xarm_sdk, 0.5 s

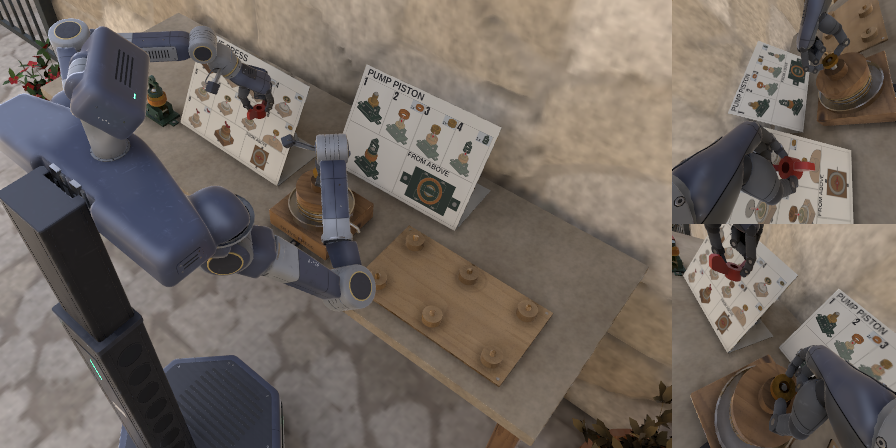R 500 -79 166, -8 15 -98, 87 49 0, 19, tips 17 23 107, 17 70 108, 6 45 63, -10 43 56, -22 42 51. L 537 171 225, 13 11 -98, -63 77 0, 16, tips 15 -25 124, 15 -67 125, 6 -45 63, -10 -43 56, -22 -41 51. Base. Camera -343 -845 1315, 49 42 -76, 65 -76 0
right.set_servo_cartesian([500.4, -78.9, 165.9, 180.0, -10.0, 119.3])
right.set_gripper_position(171)
right.move_thumb(16.6, 23.1, 106.6)
right.move_index(17.1, 70.1, 107.7)
right.move_middle(6.0, 44.9, 62.7)
right.move_ring(-10.1, 42.8, 55.7)
right.move_little(-21.8, 41.8, 50.7)
left.set_servo_cartesian([536.7, 170.8, 225.1, -179.9, 10.0, -140.7])
left.set_gripper_position(144)
left.move_thumb(15.4, -24.6, 124.2)
left.move_index(14.7, -67.0, 125.4)
left.move_middle(6.4, -44.7, 62.6)
left.move_ring(-9.9, -42.9, 55.8)
left.move_little(-21.7, -41.5, 50.7)
base.move(0.0, 0.0, 0.0)

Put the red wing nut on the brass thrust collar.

right.set_servo_cartesian([500.5, -79.3, 147.3, 179.9, -10.0, 119.4])
right.set_gripper_position(167)
right.move_thumb(16.6, 22.1, 106.6)
right.move_index(17.0, 71.1, 107.6)
right.move_middle(6.0, 44.7, 63.2)
right.move_ring(-10.2, 43.1, 55.3)
right.move_little(-21.4, 41.8, 50.7)
left.set_servo_cartesian([536.5, 170.9, 225.8, -179.9, 10.0, -140.7])
left.set_gripper_position(11)
left.move_thumb(15.4, -43.6, 119.2)
left.move_index(17.4, -47.4, 119.4)
left.move_middle(6.4, -44.4, 63.1)
left.move_ring(-10.0, -43.1, 55.7)
left.move_little(-21.3, -41.5, 50.6)
base.move(-0.1, -0.1, 0.0)
